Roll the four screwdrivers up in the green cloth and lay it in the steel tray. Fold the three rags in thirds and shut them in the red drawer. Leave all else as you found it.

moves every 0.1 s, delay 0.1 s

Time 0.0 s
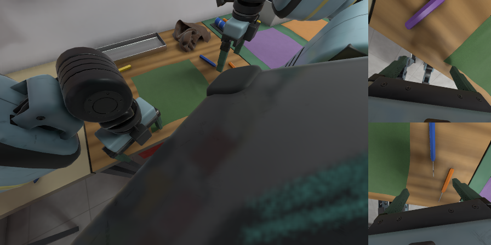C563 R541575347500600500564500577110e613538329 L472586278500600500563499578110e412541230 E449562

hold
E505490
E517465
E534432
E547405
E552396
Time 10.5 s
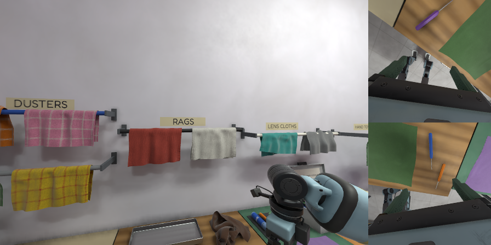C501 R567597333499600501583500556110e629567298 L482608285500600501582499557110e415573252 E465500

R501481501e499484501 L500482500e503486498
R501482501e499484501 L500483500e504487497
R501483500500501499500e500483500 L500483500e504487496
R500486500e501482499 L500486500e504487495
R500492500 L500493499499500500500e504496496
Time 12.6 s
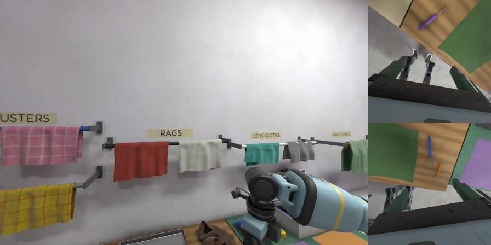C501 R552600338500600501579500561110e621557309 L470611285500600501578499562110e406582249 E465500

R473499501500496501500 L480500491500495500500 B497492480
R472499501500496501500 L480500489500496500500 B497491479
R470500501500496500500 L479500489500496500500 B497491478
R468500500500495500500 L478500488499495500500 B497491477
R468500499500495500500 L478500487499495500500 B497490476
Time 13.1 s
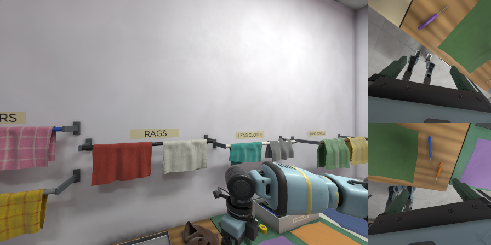C501 R538600339500600500575500567110e611545316 L460612280501600501574499568110e398584241 E465500

R467500499500495501500 L479500486500495500500 B497490476
R468500499500495501500 L479500486500495500500 B497490476
R468500497500495500500 L478500486500495501500 B497490476
R467500497500495500500 L478500486500496501500 B497490476
R468500496500495501500 L480499485500496500500 B497490476
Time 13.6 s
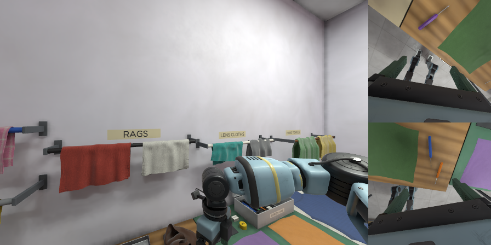C501 R521600339500600500568500573110e595534323 L448612273500600501567499574110e390585231 E465500

R469500496500496501500 L481500485500495500500 B497490477
R470500496500496500500 L482500485499495500500 B497491478
R471500495500496500500 L482500486499496500500 B497492479
R473500495500496500500 L482500487500496500500 B497492480
R475500495500496500500 L484500487500496500500e489496479 B497492481
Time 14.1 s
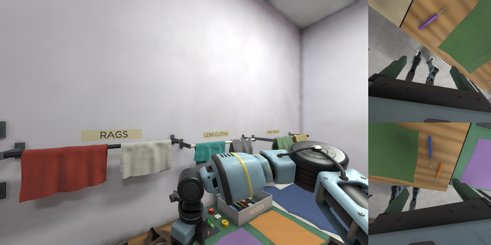C501 R504600337500600500562500579110e578528327 L438612265500600500561500580110e383585219 E465500

R477500495500496501500 L487499488500497500500 B498492482
R480500495500497501500 L488499489500497500500 B498493484
R482500496500497500500 L489500490500497500500 B498494486
R483499496 L490501490500498500500 B498495488
R486499496500498500500 L492500492500498500500 B499496489
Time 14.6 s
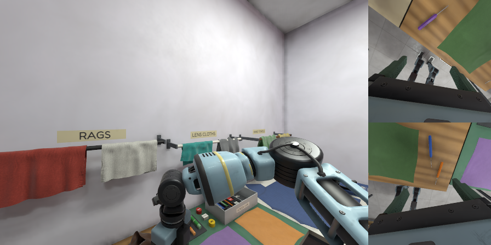C501 R492600334500600500556500583110e565526328 L430611258500600501555499583110e378583208 E465500

R489500497500498500500 L493500494500498500500 B499497491
R492501499 L495500496 B499497494
R495500499500499500500 L497500497 B499498496
R498500499
hold
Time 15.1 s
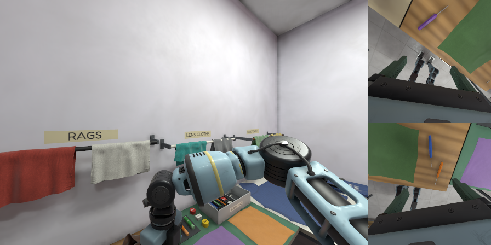C501 R487600333500600500554500584110e561526328 L427611256500600501553499585110e376583204 E465500

hold
hold
L500500500
hold
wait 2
E508511
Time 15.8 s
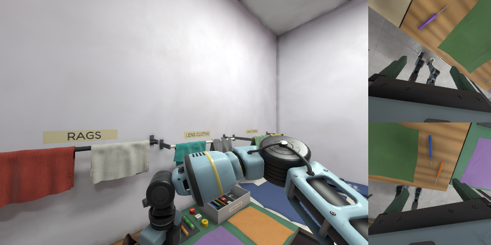C501 R487600333500600500554500584110e561526328 L427611256500600501553499584110e376583204 E465500

E527537
E552571
E575603
E590623
E594628
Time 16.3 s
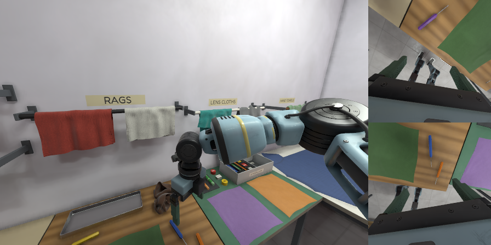C522 R516592331500600500575500566110e586517306 L437603273500600501575499567110e374575237 E481522

E585617
E566590
E539555
hold
hold
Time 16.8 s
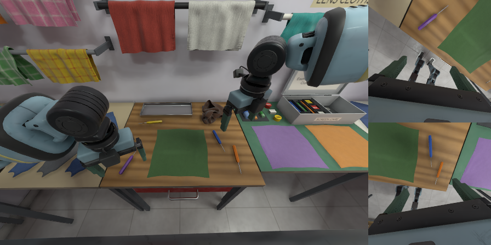C548 R549582322500600500592500539110e606507276 L455593293501600501592499539110e384565279 E499547

hold
hold
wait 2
B502500500
B511501500
B526501500
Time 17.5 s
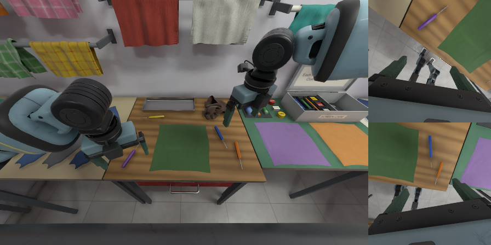C548 R550581322500600501593500538110e607507277 L456592294500600501592499538110e385564281 E500548

B541502500
B549502500
B549502500
B541502500
B526501500
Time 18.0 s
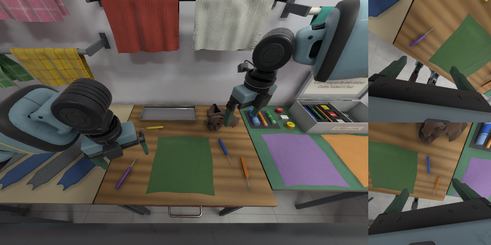C549 R550582322500600500593500538110e607507272 L456593293501600500592499538110e385564277 E500548

B510500500
hold
hold
hold
hold
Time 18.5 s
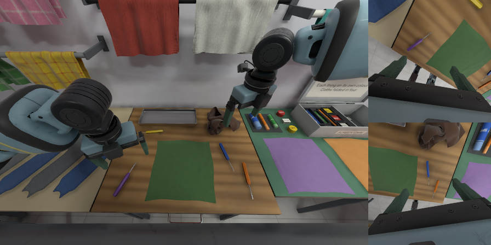C549 R550581322500600500593500538110e607507276 L456592293501600501592499538110e385564281 E500548

hold
hold
hold
hold
hold
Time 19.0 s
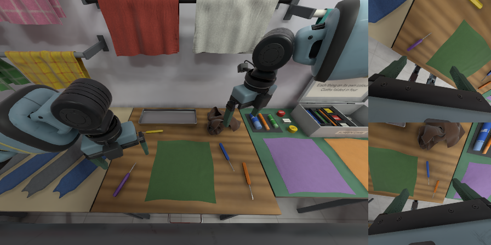C549 R550581322500600500593500538110e607507276 L456593293501600501592499538110e385564280 E500548

hold
R501499500
R504498500501500500500
R508497501501500499500
R513496501502500499500
R516494501502500499500e508493489
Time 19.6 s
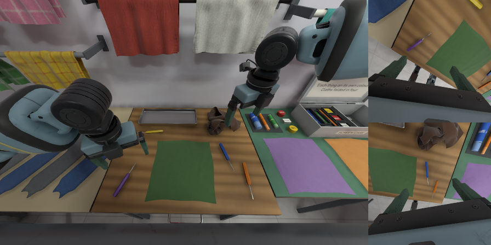C549 R551581322500600501593499538110e608506274 L456593293501600501592499538110e385564280 E500548

R519492500503500498500e509491486
R522490499504500498500e512492484
R526490498504500498500e515495482
R528489498504500498500e516494479
R530489496504499498500e516495477
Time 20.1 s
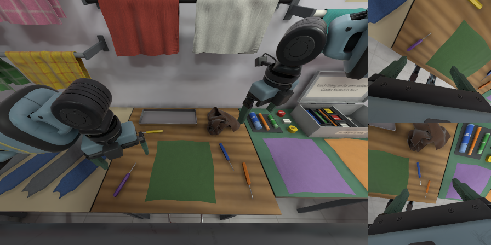C549 R562576322503600507593494537110e614503267 L456593293501600501592499538110e385564280 E500548

R531488495504499499500e518495474
R532489492504499499500e519497472
R532490490504499499500e519499471
R531491489504498499500e520503469
R530493488504498500500e520506468
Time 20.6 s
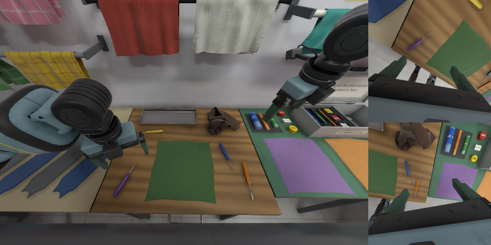C549 R580570318505599516592489539110e626502249 L456593293501600501592499538110e385564280 E500548

R528496486504497500500e521509467
R526498485504495501500e520512468
R524501484503494501500e519516469
R523505484503492501500e518520470
R521510484502490500500e517524473
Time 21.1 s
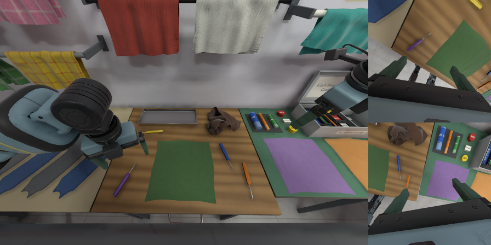C549 R593569310502597523588488545110e635508235 L456593293501600501592499538110e385564280 E500548

R519514484501487499500e515526477
R517520485499484499500e514530480
R514523486498482499500e511530484
R510527487497480499500e509530489
R506528488498478498500
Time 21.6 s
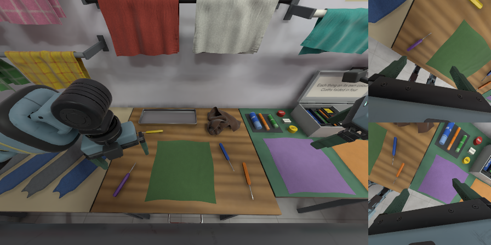C549 R602578302496597524573487567110e643523222 L456593293501600500592499538110e385564280 E500548

R501529490497476498500e507533496
R496530491497474498500e504530501
R492530492497473499500e502529505
R487528494498471499500e501531509
R483526496499470499500e500531511
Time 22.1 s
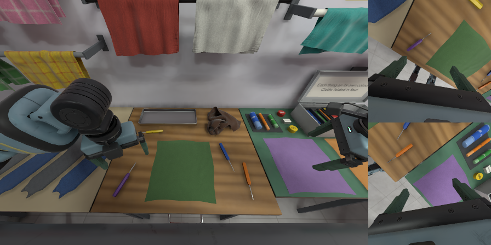C549 R600593297489598516535488593110e645540221 L456592293501600501592499538110e385564280 E500548

R480525496499470499500e498528514
R478521498500469499500e496524517
R476520499500469498500e495522520
R475518499500469498500e495519520
R476516499500469498500e493516522
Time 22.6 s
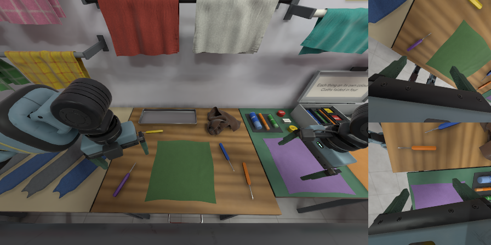C549 R589606296484598508479489597110e644554229 L456592293501600501592499538110e385564280 E500548

R477514499501470498500e492513522
R478512500501471497500e492509523
R479510500501471497500e492508522
R481508500501473497500e492506521
R483507499501475497500e492504519
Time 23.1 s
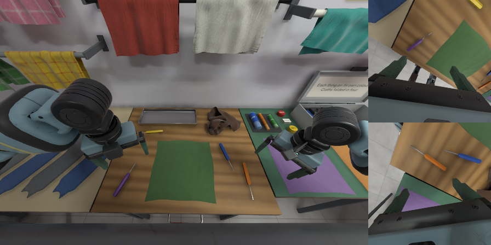C549 R577613296487599502429490570110e640561241 L456593293500600501592499538110e385564280 E500548

R485505500501476496500e492502519
R487504500501478496500e492501518
R488505500501481496500e493500516
R490503500501483497500e493499514
R492502500501484497500e494498512
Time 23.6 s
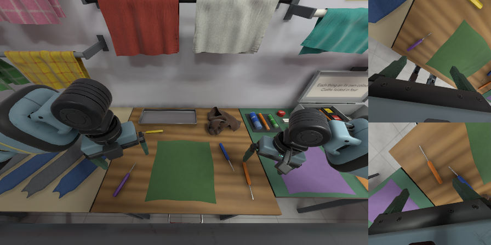C549 R569616295494600500406495534110e636562251 L456593293500600500592499538110e385564280 E500548

R494502500500487497500e496498510
R496501501500490498500e496498508
R497501500500492498500e497499506
R498501500500494499500
R498501500500497499500
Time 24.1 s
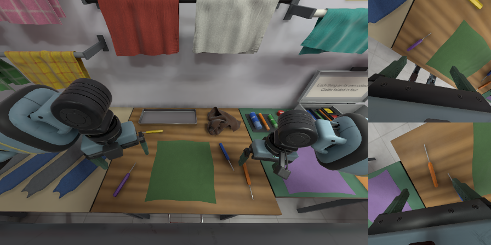C549 R566616295499600500401499511110e634561256 L456593293501600501592499538110e385564280 E500548

hold
hold
hold
R499500500500500500489 L494507497500508500489e490496493
R498500500500500500479 L488514495500515500479e483492487
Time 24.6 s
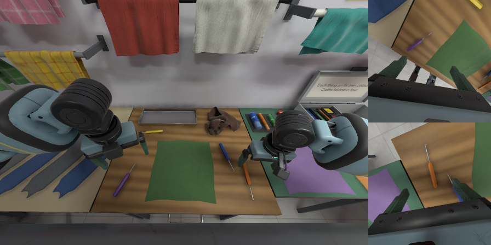C549 R565617296500600500400500508110e633561257 L456592293501600501592499538110e385564280 E500548

R497500499 L486517494500518500500e481491485
R498501499500500500486 L487517494500518500489e483492485
R498502500 L487516495500517500500e486497485
R498503500500499500492 L488516495500516500492e488501485
R498503500 L488516495499515500500
